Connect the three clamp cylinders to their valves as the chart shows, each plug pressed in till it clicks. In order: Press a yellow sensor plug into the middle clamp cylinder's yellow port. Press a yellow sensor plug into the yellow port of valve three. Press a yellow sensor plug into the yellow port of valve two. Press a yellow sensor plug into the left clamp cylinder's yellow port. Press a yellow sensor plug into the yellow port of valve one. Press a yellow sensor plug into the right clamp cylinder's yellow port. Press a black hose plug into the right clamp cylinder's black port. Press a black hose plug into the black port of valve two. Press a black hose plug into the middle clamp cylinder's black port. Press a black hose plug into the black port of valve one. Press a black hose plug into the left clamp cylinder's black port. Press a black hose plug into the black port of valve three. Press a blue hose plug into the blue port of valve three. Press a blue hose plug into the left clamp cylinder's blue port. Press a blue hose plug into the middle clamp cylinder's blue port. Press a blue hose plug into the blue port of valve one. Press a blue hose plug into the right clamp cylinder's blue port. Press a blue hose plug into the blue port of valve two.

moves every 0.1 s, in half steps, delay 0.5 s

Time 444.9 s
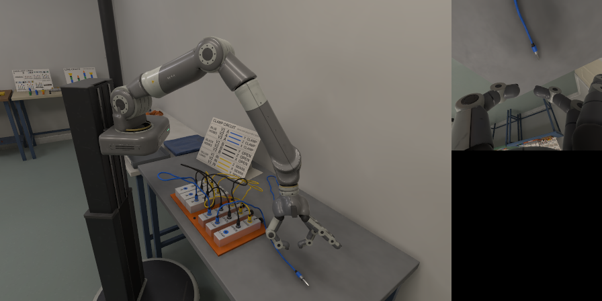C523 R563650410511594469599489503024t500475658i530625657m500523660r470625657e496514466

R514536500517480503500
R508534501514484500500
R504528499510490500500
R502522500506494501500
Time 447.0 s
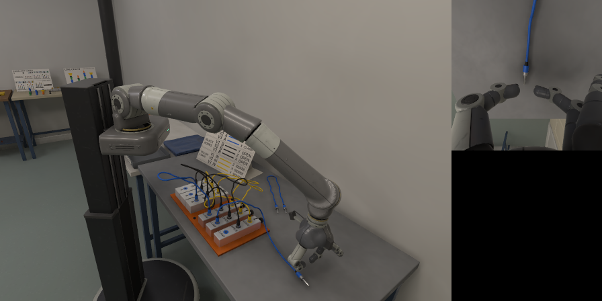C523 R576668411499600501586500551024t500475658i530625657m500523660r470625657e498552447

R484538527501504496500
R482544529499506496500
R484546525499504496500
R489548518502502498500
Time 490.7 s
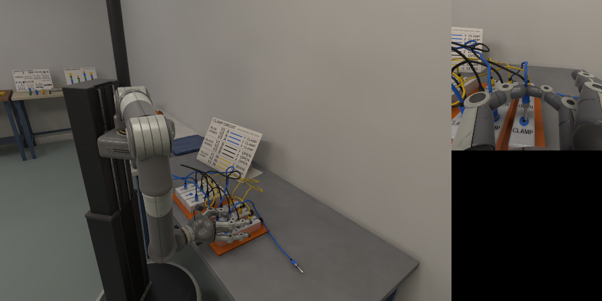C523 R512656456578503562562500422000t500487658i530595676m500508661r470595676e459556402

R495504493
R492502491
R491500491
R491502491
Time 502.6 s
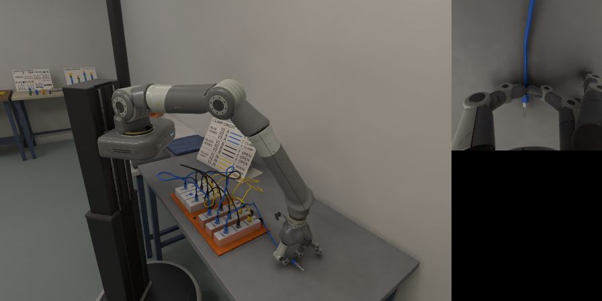C523 R570685432503600502588497547000t500486658i530610668m500509660r470610668e505541448

R498496500i500496502r500494503
R498486500
R500472500i500497501r500495503
R500454500i500497501
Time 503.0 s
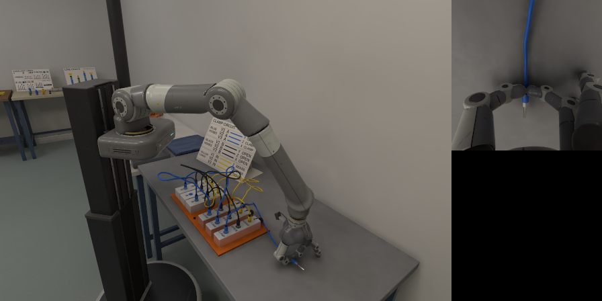C523 R570685432503600502588496547000t500486658i530604672m500509660r470603672e505541447

R500446500
R500446500i500496501
R500456500
R500464500
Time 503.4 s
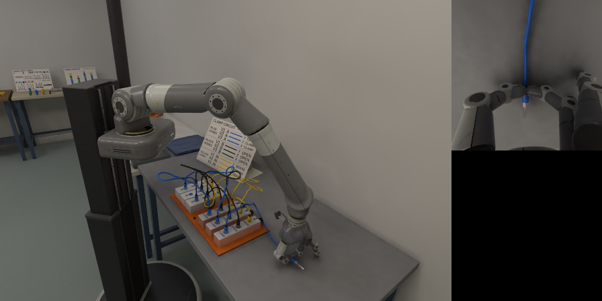C523 R569683432503600502588496547000t500486658i530600674m500509660r470597675e504538448

R500478500
R502490500
hold
hold
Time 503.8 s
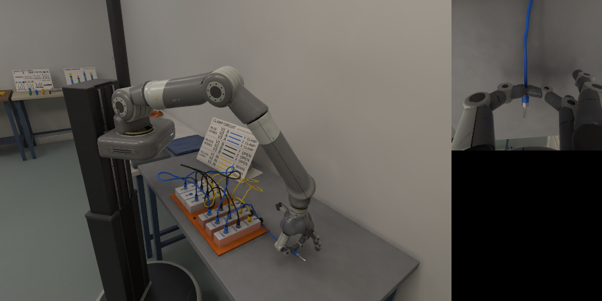C523 R569672432503600501588496547000t500486658i530596676m500509660r470595676e502529448

hold
R500482500500510502500
R502460500500524502500
R504438497498536502500
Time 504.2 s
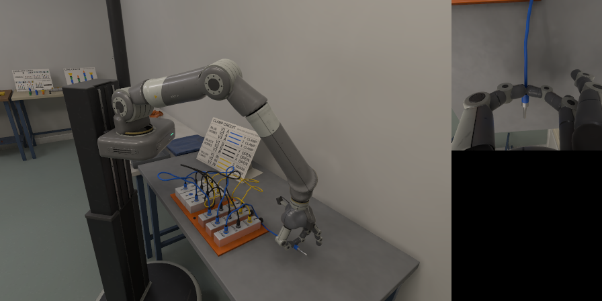C523 R569668432503600501588497547000t500486658i530594676m500509660r470595676e502527449

R504422497499544504500
R506404499501554504500
R508392499501562504500
R512388498501564504500
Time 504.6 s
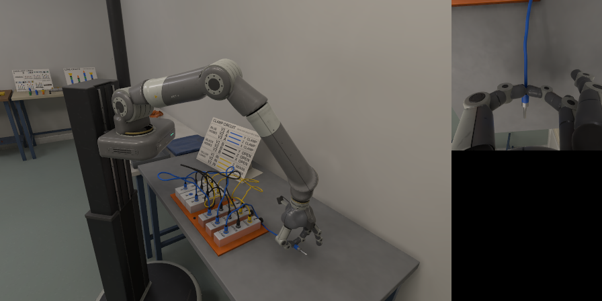C523 R570665432502600501591497542000t500486658i530594676m500509660r470595676e501524450

R514390500501562504500
R514400502500558502500
R512414502500550502500
R511428502500542502500
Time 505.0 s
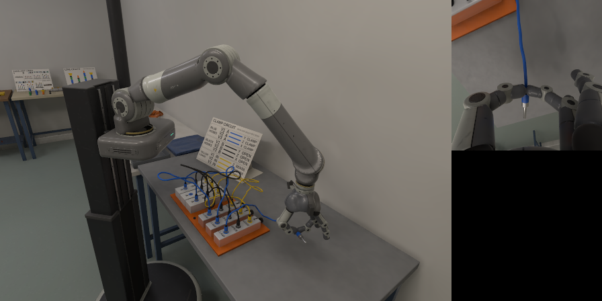C523 R571650431501600500599499512000t500486658i530594676m500509660r470595676e499515455

R511440502500534500500
R508456501500524500500
R504468499500516500500
R502484500500508500500
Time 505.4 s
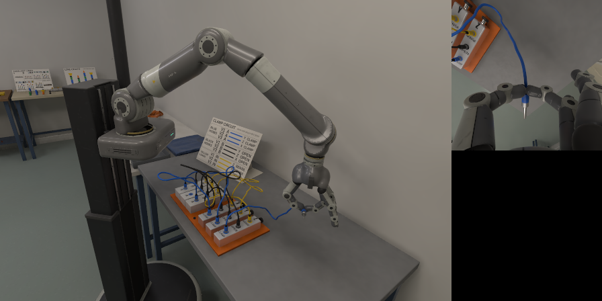C523 R573626431500600500594500465000t500486658i530594676m500509660r470595676e496504463

hold
hold
hold
hold
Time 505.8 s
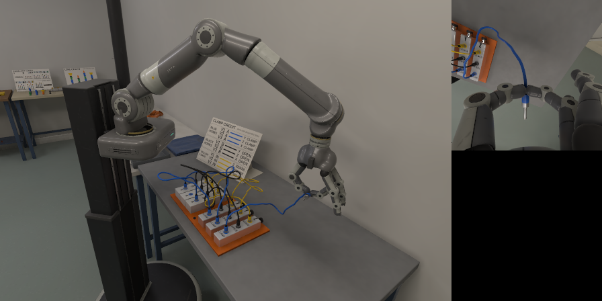C523 R575612432500600500580500440000t500486658i530594676m500508660r470595676e494499467

hold
hold
hold
R500500500500502500500 B494500504
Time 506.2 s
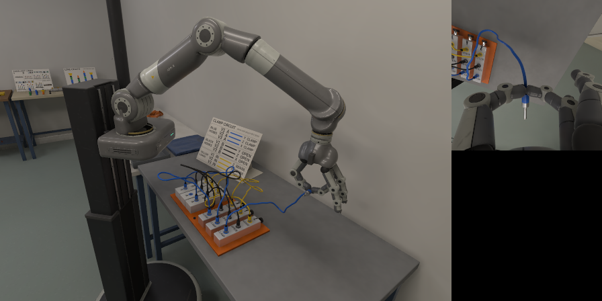C523 R576610432500600500579500438000t500486658i530594676m500508660r470595676e494499467

B485500511
B477500517
B469499523
R498496502 B460499530
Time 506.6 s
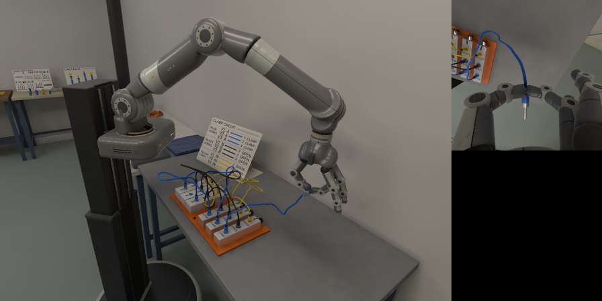C523 R576610431500600500579500439000t500486658i530594676m500508660r470595676e494499467

B453499534
B447498538
B442498543
B438497546
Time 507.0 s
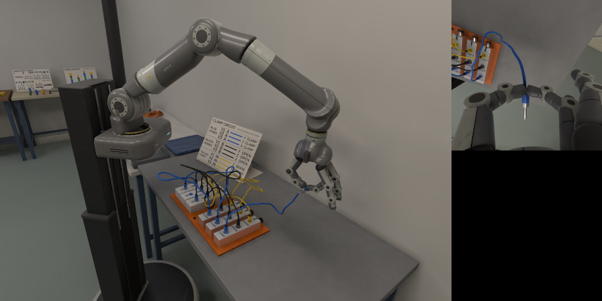C523 R572611437500600500580500440000t500486658i530594676m500508660r470595676e489499471

B435497549
R498500502500498500500 B432497549
B431497550
B431497551
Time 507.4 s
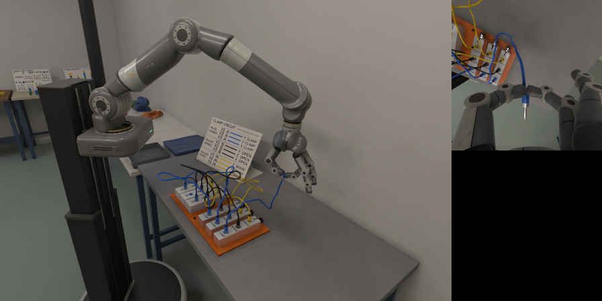C523 R554610461500600500587500451000t500486658i530594676m500508660r470595676e464499486

B433497549
B436497547
B440497545
B445498541
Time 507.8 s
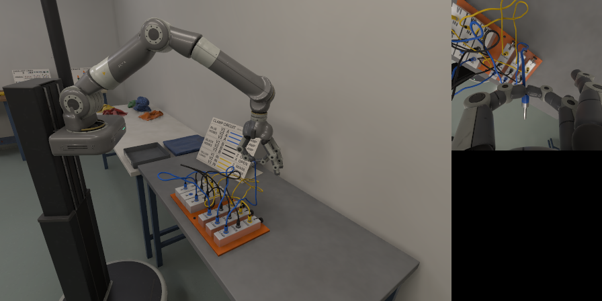C523 R532610484500600500593500463000t500486658i530594676m500508660r470595676e443499495

B450498536
R504500497 B457498532
B465499526
B473499518
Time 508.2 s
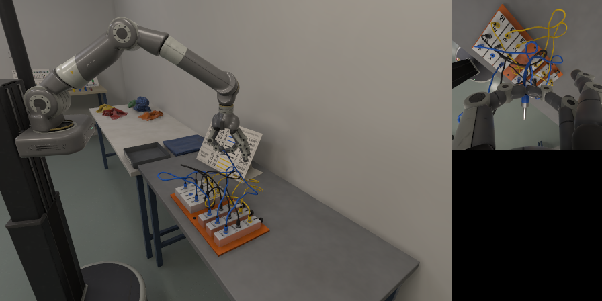C523 R502610507500600500597500478000t500486658i530594676m500508660r470595676e413499504

B481499513
R502504498 B490499507
hold
hold
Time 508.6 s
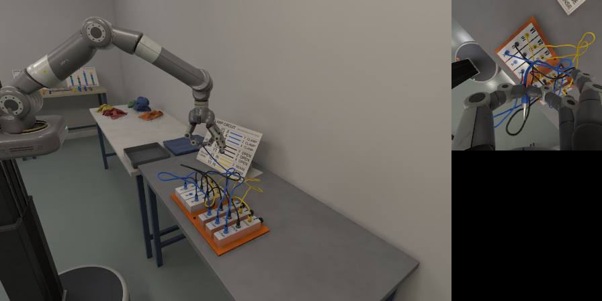C523 R475610522500600500600500490000t500486658i530594676m500508660r470595676e385499508

hold
hold
hold
hold
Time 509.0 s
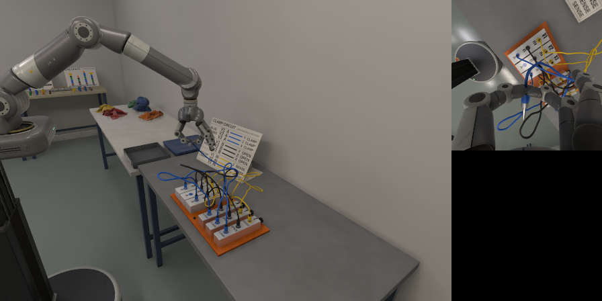C523 R468610524500600500600500493000t500486658i530594676m500508660r470595676e380499507

hold
hold
hold
B500500500
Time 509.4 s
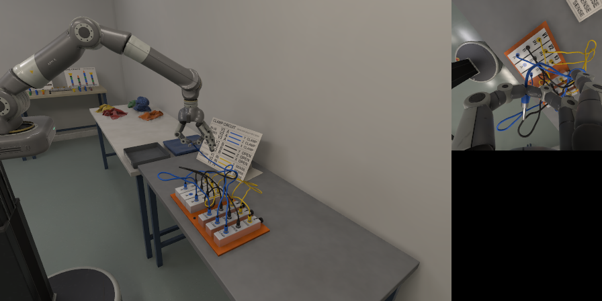C523 R468611524500600500600500493000t500486658i530594676m500508660r470595676e380499507

hold
hold
hold
hold
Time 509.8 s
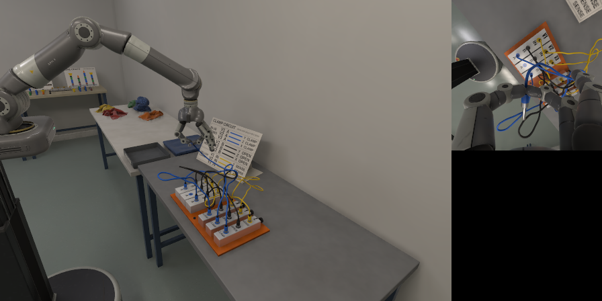C523 R468611524500600500600500494000t500486658i530594676m500508660r470595676e380499508

hold
hold
hold
hold
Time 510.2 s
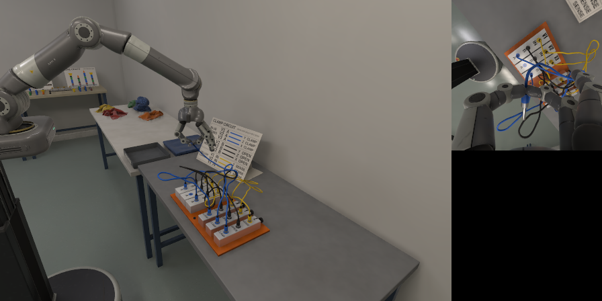C523 R468611524500600500600500494000t500486658i530594676m500508660r470595676e380499508

hold
hold
hold
hold
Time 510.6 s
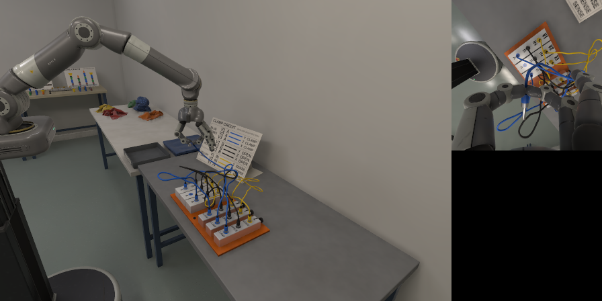C523 R468611524500600500600500494000t500486658i530594676m500508660r470595676e380499508

R498500500500502500500
R494500501506510497500
R490502504512520496500
R485506505515530494500
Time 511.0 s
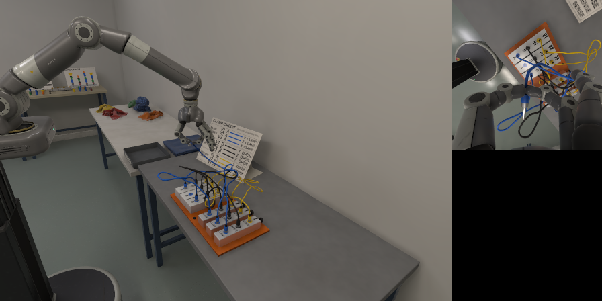C523 R468611524500600500600500494000t500486658i530594676m500508660r470595676e380499508

R481508507517538491500
R480508511518542489500
R478508512520544485500
R480510511519544483500
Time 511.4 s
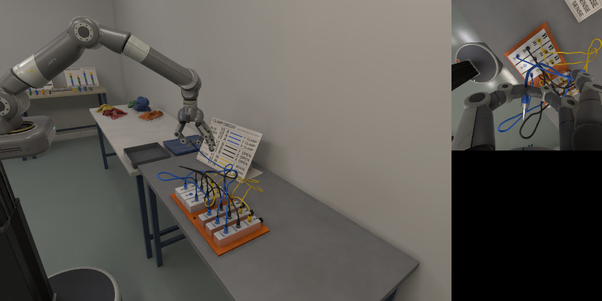C523 R467611525501600503599499488000t500486658i530594676m500508660r470595676e379497506

R480510513518542483500
R482510515515540481500
R484512513513538482500
R484512511511534480500
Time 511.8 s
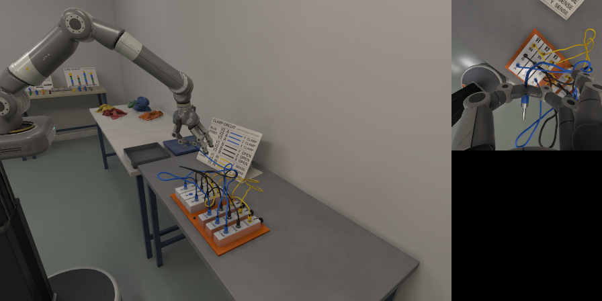C523 R464613527511598514591495459000t500486658i530594676m500508660r470595676e373490504

R484512511509530480500
R483514509507528481500
R483516507507526479500
R482522503503522479500
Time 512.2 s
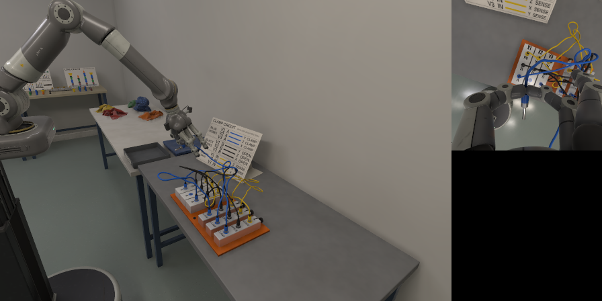C523 R460615529527594519575491434000t500486658i530594676m500508660r470595676e368485504

R481524497501520482500
R482526499501516482500
R481528497501512482500
R483532497503506479500
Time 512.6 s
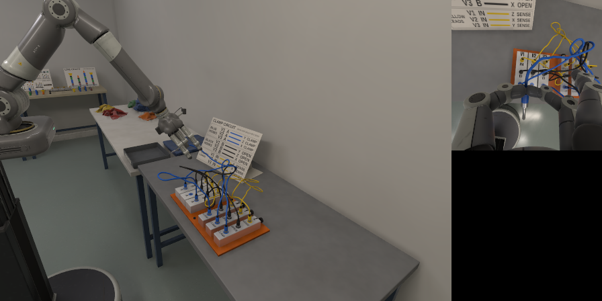C523 R457618531545588517555487417000t500486658i530594676m500508660r470595676e363482505

R485534496505504479500
R489534496507500481500
R489536496509498480500
R489538496513494480500
